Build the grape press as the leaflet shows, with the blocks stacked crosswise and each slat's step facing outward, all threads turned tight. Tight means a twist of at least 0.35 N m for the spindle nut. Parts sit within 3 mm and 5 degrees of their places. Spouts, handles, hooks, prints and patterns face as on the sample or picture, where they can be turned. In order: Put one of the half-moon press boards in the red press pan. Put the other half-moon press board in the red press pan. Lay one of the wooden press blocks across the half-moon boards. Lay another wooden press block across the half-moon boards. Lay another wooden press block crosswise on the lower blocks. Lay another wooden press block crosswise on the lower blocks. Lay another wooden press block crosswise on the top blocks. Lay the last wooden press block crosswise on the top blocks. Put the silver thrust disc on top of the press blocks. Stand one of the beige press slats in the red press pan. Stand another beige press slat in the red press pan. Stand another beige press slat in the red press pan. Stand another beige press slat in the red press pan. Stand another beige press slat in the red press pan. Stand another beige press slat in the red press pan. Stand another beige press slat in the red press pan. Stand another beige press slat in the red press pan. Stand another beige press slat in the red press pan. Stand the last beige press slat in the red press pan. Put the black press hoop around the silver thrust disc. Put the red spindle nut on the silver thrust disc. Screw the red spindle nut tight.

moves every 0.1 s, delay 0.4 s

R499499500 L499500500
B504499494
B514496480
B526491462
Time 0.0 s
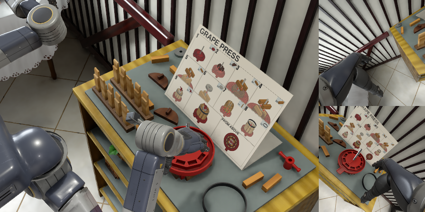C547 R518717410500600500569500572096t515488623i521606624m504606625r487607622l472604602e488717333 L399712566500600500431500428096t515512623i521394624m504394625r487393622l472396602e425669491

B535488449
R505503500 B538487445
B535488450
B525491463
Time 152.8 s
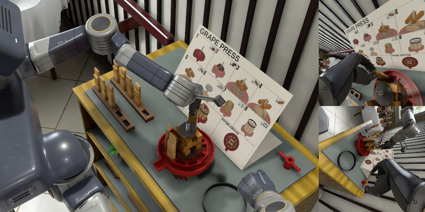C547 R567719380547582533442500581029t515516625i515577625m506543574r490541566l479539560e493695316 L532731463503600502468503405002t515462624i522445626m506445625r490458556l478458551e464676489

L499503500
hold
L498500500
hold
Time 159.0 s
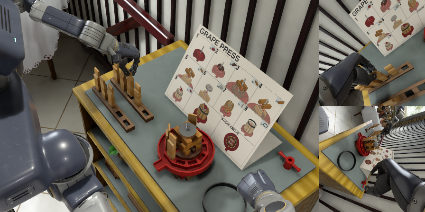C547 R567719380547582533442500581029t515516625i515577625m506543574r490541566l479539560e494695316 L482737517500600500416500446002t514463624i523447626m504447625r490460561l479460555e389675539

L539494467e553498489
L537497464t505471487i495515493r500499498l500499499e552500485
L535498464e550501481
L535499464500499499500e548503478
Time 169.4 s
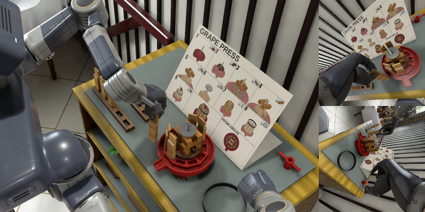C547 R567719380547582533442500581029t515516625i515577625m506543574r490541566l479539560e494695316 L502726450500600500438500421002t515461624i524445625m507444625r490458557l478458551e457667500

L520503474500491499500e507500458
L522508491499493499500e506507473
L521513509499493500500e504511490
L518514520499494499500
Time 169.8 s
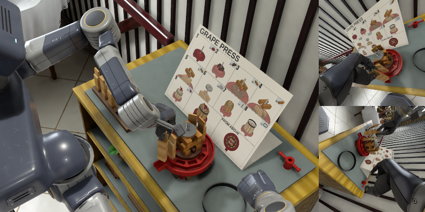C547 R567719380547582533442500581029t515516625i515577625m506543574r490541566l479539560e494695316 L509724429499600501454500411002t515461624i524445625m507444625r490458556l478458551e465664475

L513510522500496499500t504473488r500499500
L507505518500498500500
L502502509500499500500
hold
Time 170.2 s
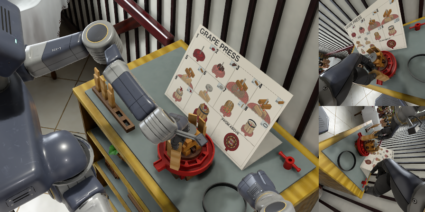C547 R567719380547582533442500581029t515516625i515577625m506543574r490541566l479539560e494695316 L519729430500600500464500407002t515461624i524445625m507444625r490458556l478458551e466668470

hold
hold
L498501501503501498500
L498502502505501498500
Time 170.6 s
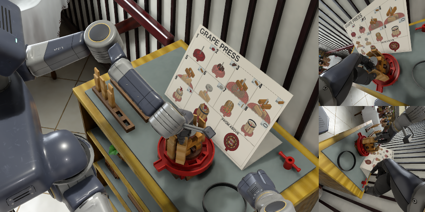C547 R567719380547582533442500581029t515516625i515577625m506543574r490541566l479539560e494695316 L522730435499600500466500406002t515461624i524444625m507444625r490457556l478458551e466669472

L498502501503501499500
hold
hold
L498499501
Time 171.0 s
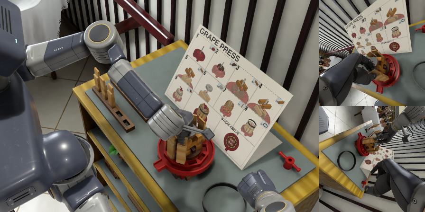C547 R567719380547582533442500581029t515516625i515577625m506543574r490541566l479539560e493695316 L522731435501600503465503406002t516461624i524444625m507444625r490457556l478458551e466669472

hold
L498500501
L498501501
L498503501
L498503501
L498503501
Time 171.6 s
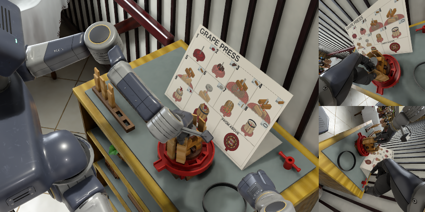C547 R567719380547582533442500581029t515516625i515577625m506543574r490541566l479539560e494695316 L521731436502600504464505407002t516461624i524444625m507444625r490457556l478458551e466669471

L499503500
L499502500
hold
hold
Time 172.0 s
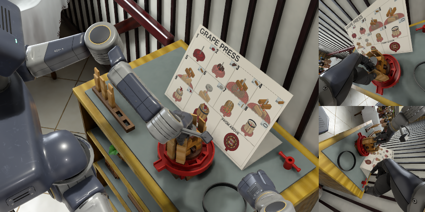C547 R567719380547582533442500581029t515516625i515577625m506543574r490541566l479539560e494695316 L521733436502600504464505407002t516461624i524444625m507444625r490457556l478458551e466670471

L498503501
L498507501
L498508500
L498507500
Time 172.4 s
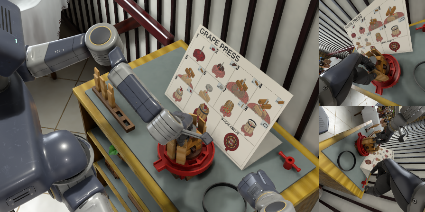C547 R567719380547582533442500581029t515516625i515577625m506543574r490541566l479539560e494695316 L521734436502600504464505407002t516461624i524444625m507444625r490457556l478458551e467671471

L498504500
hold
hold
L499500500t502486495i498507497m499507497
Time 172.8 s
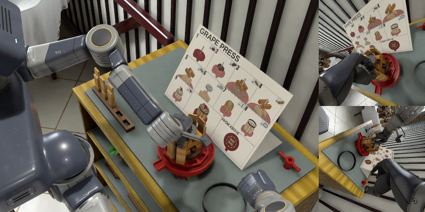C547 R567719380547582533442500581029t515516625i515577625m506543574r490541566l479539560e494695316 L521737436502600504465505407002t516461624i524444625m507444625r490457556l478458551e467673471

L499498500t499500500i500501500m500501500
Lt500501500i500498500m500499500
L498496501t500502500i500497500m500497500e500495497
L498488501t500503500i500496500m500496500
L498479500t500508500i500493500m500492500r500501502l500501501
L497471498500501500500t500513500i500488500m500488500r500500504l501502505
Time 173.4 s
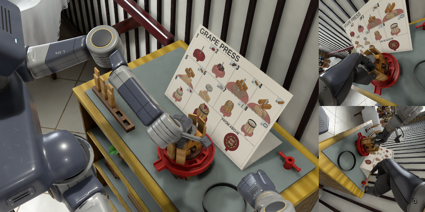C547 R567719380547582533442500581029t515516625i515577625m506543574r490541566l479539560e494695316 L521737436501600504464505407004t515463624i525444625m507443625r490457556l478458551e467673471

L495467499500503500500r500501505l501501504
L489475512500505500500i499494500r500501503l501502504e492481518
L482488529500506500500r500503504l501501504
L477498542499507500500t500501500l500500504
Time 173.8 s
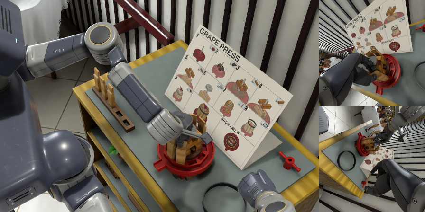C547 R567719380547582533442500581029t515516625i515577625m506543574r490541566l479539560e493695316 L521731436502600504464505407017t515469624i525437625m507436625r490458557l478459551e466668471

L474503547499508500500r500501503e479490553
L472506548499508501500r500500502e474490551
L472506547500509501500e469492549
L472507547500509501500r500500501
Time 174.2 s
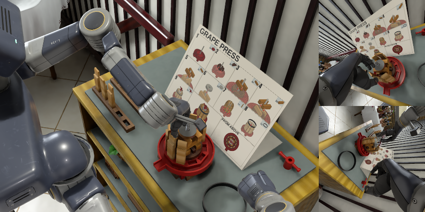C547 R567719380547582533442500581029t515516625i515577625m506543574r490541566l479539560e494695316 L516722443502600504457505410033t515477624i524429625m507429625r490460563l479461557e461661486

L472507547499509501500e461509551
L473507548499510501500
L473507549500510500500
L473507549500509500500
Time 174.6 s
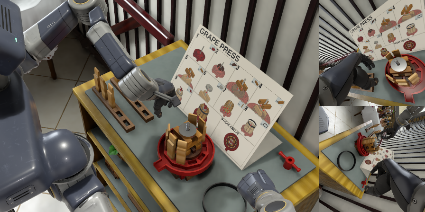C547 R567719380547582533442500581029t515516625i515577625m506543574r490541566l479539560e493695316 L505725464502600503445503416033t515477624i524429625m507429625r490460565l478461559e448658508

L472507548499509501500e440517535
L472508548499509501500e437529531
L473508548500509500500e434531524
L473507549500508500500
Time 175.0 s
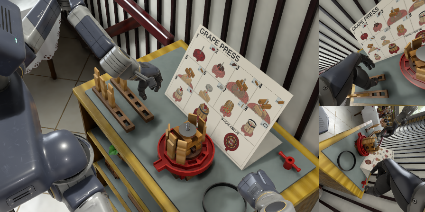C547 R567719380547582533442500581029t515516625i515577625m506543574r490541566l479539560e494695316 L494728485502600502434502425033t515477624i524429625m507429625r490460565l478461559e426661528

L473508548500508501500
L476509542500507501500e446510499
L479510535500506500500e457507495
L485511526500504500500
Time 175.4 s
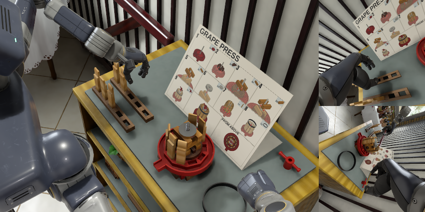C547 R567719380547582533442500581029t515516625i515577625m506543574r490541566l479539560e494695316 L483732506501600501424501435034t515477624i524429625m507429625r490460565l478461559e397672539

L490511517
L495508508
L498503502500500500500
hold
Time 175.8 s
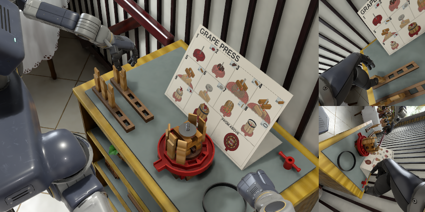C547 R567719380547582533442500581029t515516625i515577625m506543574r490541566l479539560e494695316 L474736523500600500418500443034t515477624i524429625m507429625r490460565l478461559e378676538

hold
hold
hold
L499508500500502500500t500495500i500504500m500505500
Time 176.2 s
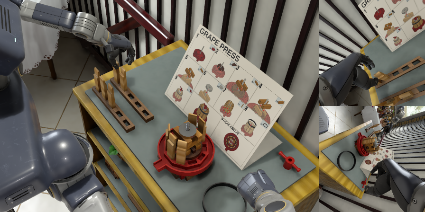C547 R567719380547582533442500581029t515516625i515577625m506543574r490541566l479539560e494695316 L472739526500600500417500444034t515477624i524429625m507429625r490460565l478461559e376678538

L499517500500503500500
L499518500500502500500i500505500m500505500
L499514500t500496500i500505500m500505500
L498508500t500496500i500505500m500505500
Lt500496500i500505500m500505500
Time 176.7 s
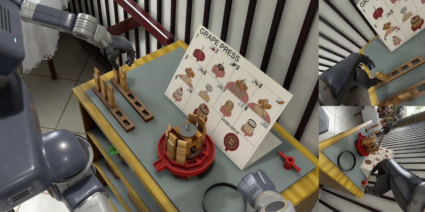C547 R567719380547582533442500581029t515516625i515577625m506543574r490541566l479539560e494695316 L472742526500600500416500446027t515474624i524432625m507433625r490460565l478461559e376680538

Lt500496500i500505500m500505500
Lt500496500i500505500m500505500
L499499500t500496500i500505500m500505500
Lt500496500i500505500m500505500
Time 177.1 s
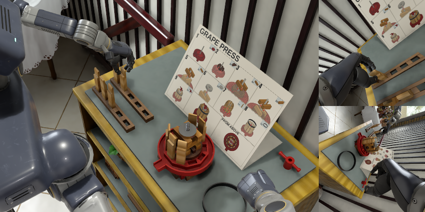C547 R567719380547582533442500581029t515516625i515577625m506543574r490541566l479539560e494695316 L472746526500600500416500446017t515470624i524437625m506438625r490460565l478461559e376683538

Lt500496500i500505500m500505500
Lt500501500m500501500
Lt501489496i499505498m499504497r500499499
L499499500t502477491i498509496m499509495r500500497l501500498e503496500
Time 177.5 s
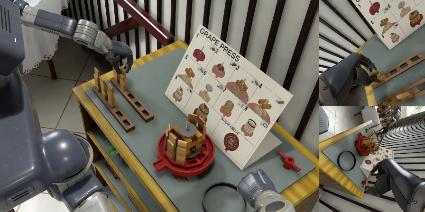C547 R567719380547582533442500581029t515516625i515577625m506543574r490541566l479539560e494695316 L472746526500600500416500446006t515465624i524444626m507444626r490460565l478461559e376683538

L499491500t503469486i497512494m499513493r500500497
L500483499t503472487i497513494m499513493r500500497l501499497
L502479493500502500500t503472488i497514494m498514493r500500497
L506479486500505500500l501500498
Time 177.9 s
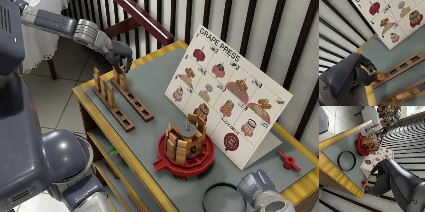C547 R567719380547582533442500581029t515516625i515577625m506543574r490541566l479539560e494695316 L472746526500600500416500446003t515464624i524446625m506446625r490460564l478461559e376682538

L513483477500511500500t504472487r500500497l500500498e516489502
L518489469500515500500e523491503
L520493466500517500500r500499497l500500498
L519494466500518499500
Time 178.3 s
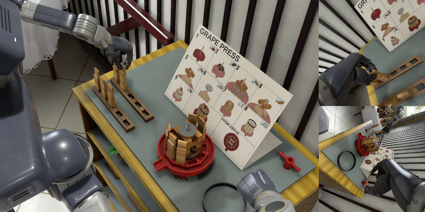C547 R567719380547582533442500581029t515516625i515577625m506543574r490541566l479539560e494695316 L474738523500600500414500449002t515463624i525447625m503447625r490460561l479460555e377678538

L518495468500518499500t504471487i495514494l500499498
L517495469500517500500e525501502
L517495470499517500500r500499499e526499500
L517496470499518500500e526499499
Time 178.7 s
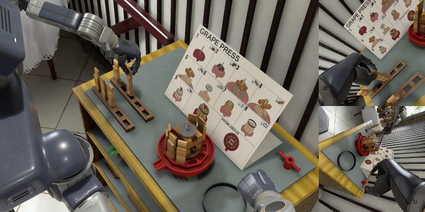C547 R567719380547582533442500581029t515516625i515577625m506543574r490541566l479539560e494695316 L481735511499600500405500468002t515463624i525447625m502447625r490460558l478460553e385676539

L516496470500518500500
L516495470500518499500t503471487i497515493m503513493r499499499l500499499
L516496470500517499500
L517496470500517500500
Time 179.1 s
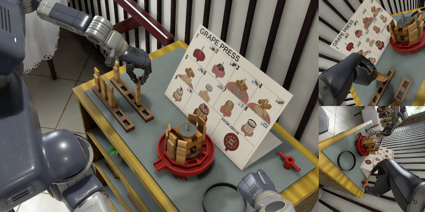C547 R567719380547582533442500581029t515516625i515577625m506543574r490541566l479539560e494695316 L490733496499600500400499498002t515463624i523446626m502448625r490459557l478459552e398676539

L517496469499518500500e531504493
L517496469499518500500e530504492
L518496469500517499500t502472487r500499500e533506489
L520497468500517499500e533508488
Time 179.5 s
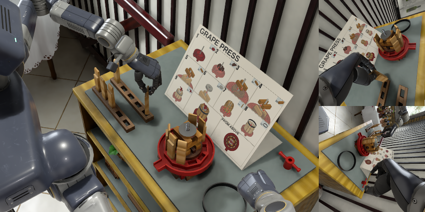C547 R567719380547582533442500581029t515516625i515577625m506543574r490541566l479539560e494695316 L498731483500600501403499524001t515463624i521445626m502448625r490458556l478458551e411678538

L520498470500516500500e533508486
L519498473500514500500e530506485
L516500479499509499500
L512502486499504499500
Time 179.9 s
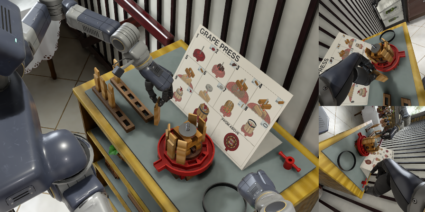C547 R567719380547582533442500581029t515516625i515577625m506543574r490541566l479539560e494695316 L506730468500600500413500549002t515463624i521445625m502448625r490457556l478458551e425680533

L506501494500501500500t501472487i499516493m503513492
hold
L498499501
L498499501500500499500i495515493m501513493
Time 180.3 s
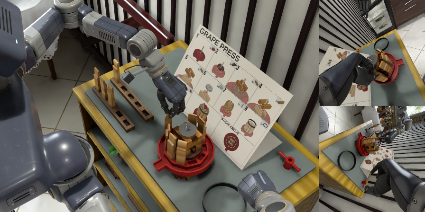C547 R567719380547582533442500581029t515516625i515577625m506543574r490541566l479539560e494696316 L514730459500600500421500561001t514463624i521445625m502448625r490457556l478458551e435683527

hold
L500501499499500498500
L501503497499499497500
hold
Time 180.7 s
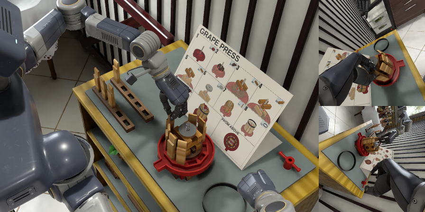C547 R567719380547582533442500581029t515516625i515577625m506543574r490541566l479539560e494696316 L515730459500600500421500561002t514463624i524447625m505446625r490457556l478458551e436683527

hold
hold
L499500500
L499502500
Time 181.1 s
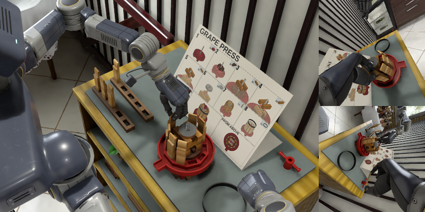C547 R567719380547582533442500581029t515516625i515577625m506543574r490541566l479539560e494696316 L515731458502600499421502561002t514463624i521447625m506446625r490457556l478458551e436684527

L499503500
L499503500
L498503500
L498503500
L498502500
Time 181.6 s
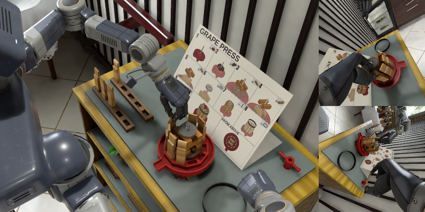C547 R567719380547582533442500581029t515516625i515577625m506543574r490541566l479539560e494696316 L516732458502600499421502561002t514463624i521447625m506446625r490457556l478458551e436684527

L499501500500500499500
hold
hold
L498502501
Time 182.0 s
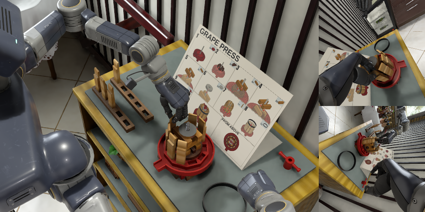C547 R567719380547582533442500581029t515516625i515577625m506543574r490541566l479539560e494696316 L516734457502600499421502561002t514463624i521447625m506446625r490457556l478458551e436685527

L498506500
L498508500i499514494
L498507500
L499504500
